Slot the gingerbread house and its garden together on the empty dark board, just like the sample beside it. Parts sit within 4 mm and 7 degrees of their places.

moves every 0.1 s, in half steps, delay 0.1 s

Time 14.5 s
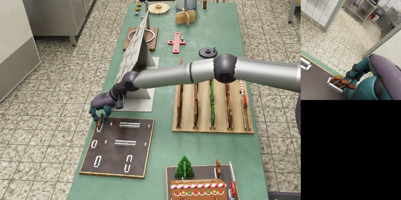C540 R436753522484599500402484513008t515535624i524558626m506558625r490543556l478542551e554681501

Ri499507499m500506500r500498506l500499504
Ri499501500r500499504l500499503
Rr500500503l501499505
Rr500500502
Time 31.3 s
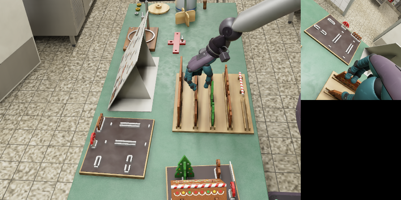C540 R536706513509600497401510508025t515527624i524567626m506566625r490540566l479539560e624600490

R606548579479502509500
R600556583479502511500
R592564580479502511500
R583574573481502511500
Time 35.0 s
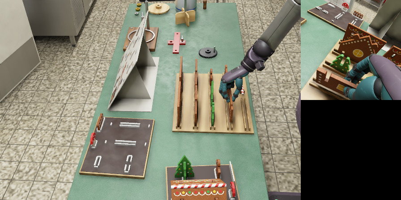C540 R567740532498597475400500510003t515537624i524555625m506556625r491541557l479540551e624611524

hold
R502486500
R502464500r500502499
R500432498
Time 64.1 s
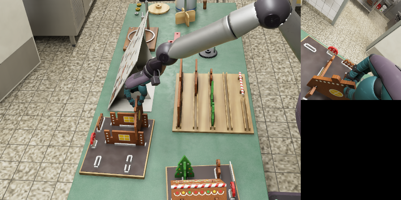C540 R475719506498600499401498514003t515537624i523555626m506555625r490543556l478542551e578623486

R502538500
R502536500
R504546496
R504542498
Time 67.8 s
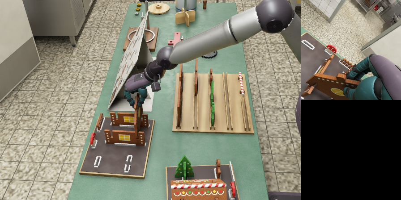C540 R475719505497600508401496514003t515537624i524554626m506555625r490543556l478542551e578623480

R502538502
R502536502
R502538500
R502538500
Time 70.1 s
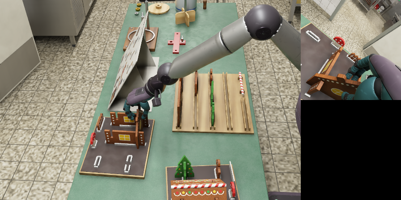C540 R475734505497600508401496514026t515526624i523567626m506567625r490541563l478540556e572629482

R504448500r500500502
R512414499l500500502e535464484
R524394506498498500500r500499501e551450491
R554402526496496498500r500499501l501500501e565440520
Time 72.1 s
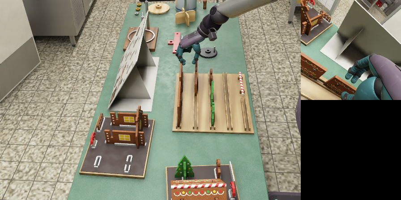C540 R529718570500600501400500510026t515526624i523567626m506567625r490540566l479539559e612615525

R540526555
R520520527
R509510509
hold
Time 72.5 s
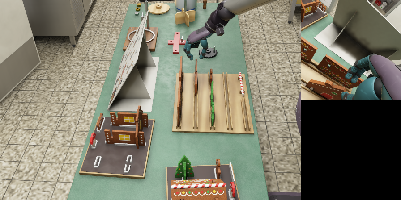C540 R537722582500600500400500510026t515526624i523567626m506567625r490540566l479539559e615619532

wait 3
R502498496
R502498494
hold
hold
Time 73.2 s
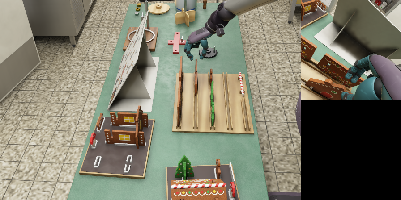C540 R537723582500600501400500510026t515526624i523567626m506567625r490540566l479539559e615619532

hold
hold
R504512498t500505500i500494500m500496500
R504528498498500500500
R504542498t500505500i500494500m500496500
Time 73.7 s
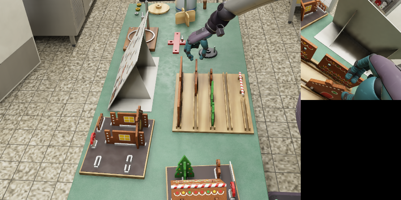C540 R537723582500600501400500510024t515527624i523566626m506566625r490540566l479539559e615619532

R502546500t500504500i500494500m501496500
R502540500t500504500i500494500m501496500
R502530498t500504500i500494499m500495500
R502516498t500504500i500493499m500495500
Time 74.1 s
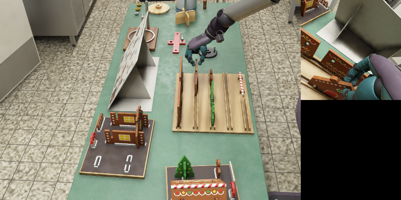C540 R537731582500600499400500510011t515533624i523558626m507560625r490540566l479539559e615623536

Rt499500500i500497500m500495500
Ri500500499m500495500
Ri500500499m500495500
Rt500505498i500497499m500499499
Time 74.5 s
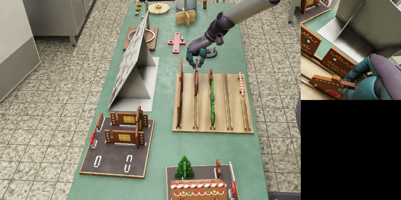C540 R537733582500600500400500510006t515533625i524554626m507555625r490540566l479539559e614624538

Rt501512497i499494499m499498498r500500498l500501499
Rt502516495i498492498m499496497r500500497l501500497
Rt502516495i498492497m499494497r500500497l501500497
R502490498i498491497r500500497l501501497
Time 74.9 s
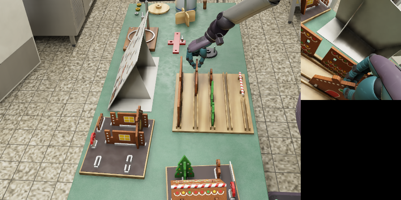C540 R537733582500600500400500510004t515535624i524554626m506554625r490540564l479539558e614624538

R502480498r500500497l501500497
R502462498r500500497l500500498
R504452498r500500497l500500498
R504460498
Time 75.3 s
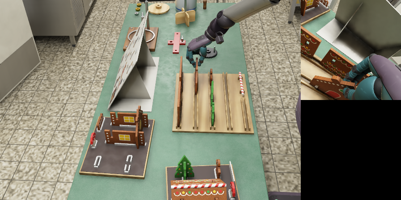C540 R537730582500600499400500510003t515535624i524553626m506554625r490540561l479539555e615622536

R502476498r500501497l500501498
hold
hold
Rr500501499l500501499
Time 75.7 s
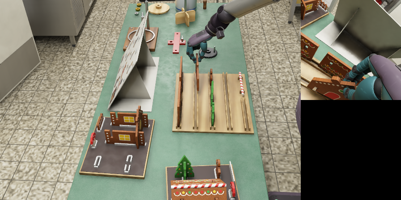C540 R537725582500600500400500510003t515535624i524553626m506554625r490540558l479540552e615620534

R502494498
R502476498
R502450498r499501499l500501499
R500414496
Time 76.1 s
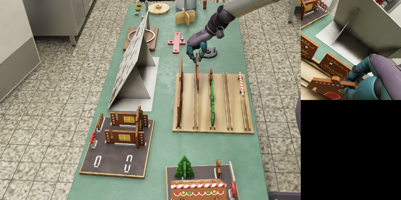C540 R537724582500600500400500510003t515535624i524553626m506554625r490541557l478541551e615620533

R497390488
R484384467
R468398442498502500500
R450428415496504500500i497491496r500501500
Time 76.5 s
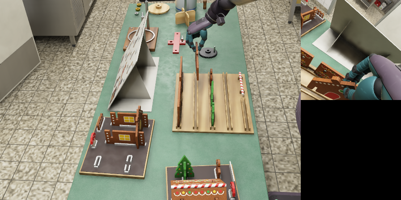C540 R536708580500600500400500510003t515535624i524553626m506554625r490542556l478542551e617613525

R441456396496504500500
R434478386496504500500
R434486384498504502500
R432490384496504502500
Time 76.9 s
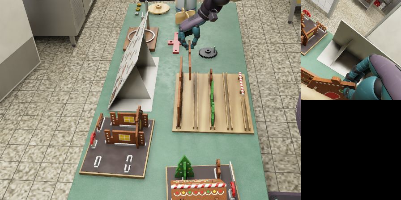C540 R526698564500600498401500512003t514535624i524553625m506554625r490543556l478542551e615609514

R432490386496504502500
R428490387
R424490391498504502500
R419488395498504502500
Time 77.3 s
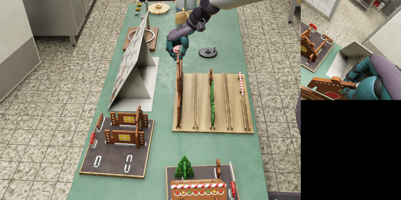C540 R514697544499600496401499514003t514535624i524553625m506554625r490543556l478542551e611607506

R413488398498504502500
R405486406
R400484413500504502500
R393482425
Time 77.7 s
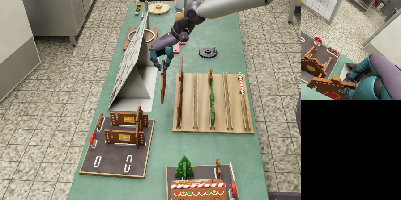C540 R498695527498600495401499517003t514535624i524553625m506554625r490543556l478542551e603609499

R387480435
R380478450
R377478462502502502500
R378486468
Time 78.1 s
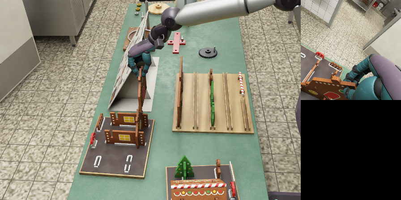C540 R478692515497600495402498518003t514535624i524553625m506554625r490543556l478542551e589615494

R382498474
R400526477
R425554485502500502500
R455578491
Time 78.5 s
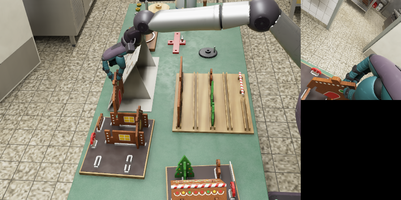C540 R457692510497600496402498519003t514535624i524553625m506554625r490543556l478542551e572630492

R478584495t503514496i498490496m500495498
R494578500
R502566500
R504540502
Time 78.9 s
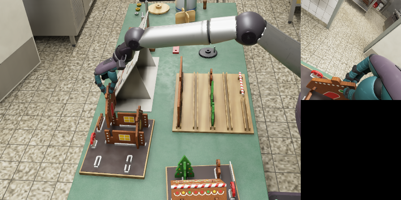C540 R450706509497600497402498518003t514535624i524552625m506554625r490543556l478542551e566640492

R504518502500500502500
hold
hold
hold
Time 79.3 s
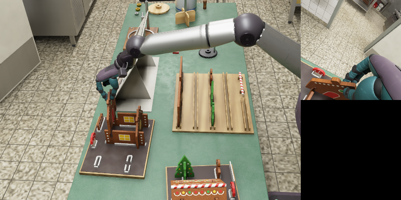C540 R450712509496600497402497518003t514535625i524552625m506554625r490543556l478542551e565640492

hold
hold
R502498502
R502498504
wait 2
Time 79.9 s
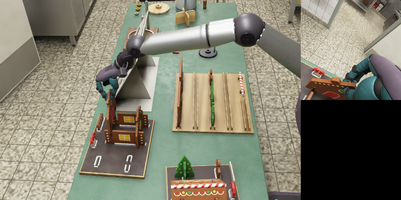C540 R450712509496600497402497518003t514535625i524552625m506554625r490543556l478542551e565640492

hold
R502500500502504498500
R502500500504506498500
R502502498506508498500
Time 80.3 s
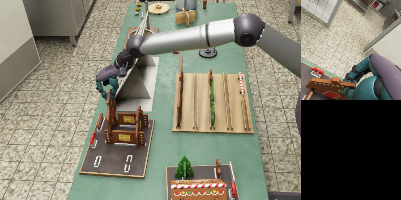C540 R450712509497600497402498520003t514535625i524552625m506554625r490543556l478542551e565641492

R502500498506508498500t504514496m500494497
R502500498504506498500
hold
hold
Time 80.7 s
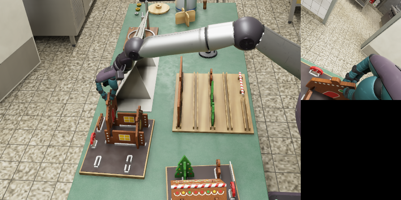C540 R450712509498600500403498524003t515535625i524552625m507554625r490543556l478542551e564641489

hold
R502498502500500498500
R502500502500498498500
R502506502
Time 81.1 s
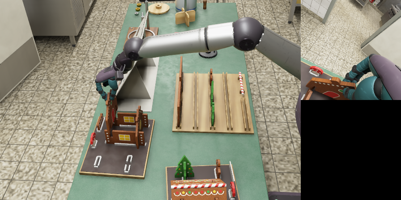C540 R450712509499600500403499524003t515535625i524552625m507554625r490543556l478542551e564642488

R502510502
R504516502
R504518502
R504524500
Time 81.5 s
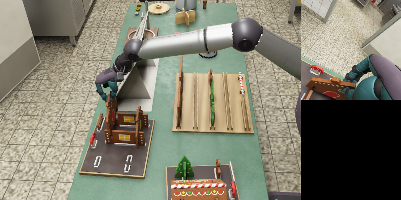C540 R450715509499600500403499523003t515535625i524552625m507554625r490543556l478542551e563643489

R502530500
R502536500
R502538502
R504538502
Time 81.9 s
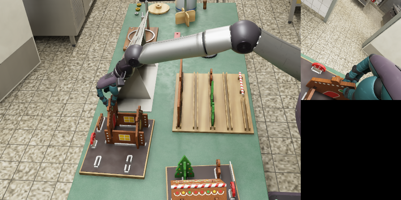C540 R450720509500600500403499523003t515535625i524552625m507554625r490543556l478542551e562644489

R502536502
R502536500
R502536500
R504532500t505514495
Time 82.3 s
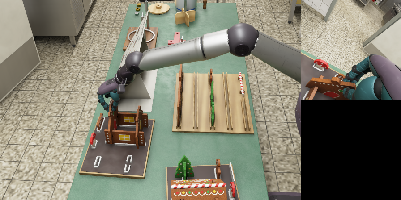C540 R450727509499600500403499523003t515535625i524552625m507554625r490543556l478542551e561647489

R504524502
R502512502
hold
hold
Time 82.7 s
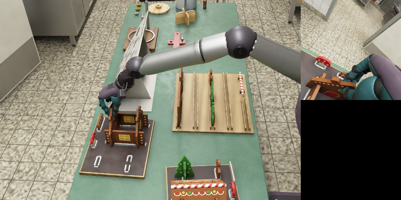C540 R450731509499600500403499523003t515535624i524552625m507554625r490543556l478542551e560649489

hold
Rt502507498i498495498m499497499
Rt500500501i500499500m500499500
Rt500498500i500502500m500502500
Rt500496500i500504500m500504500
Rt501491499i500513500m500513500r500499502l500499501
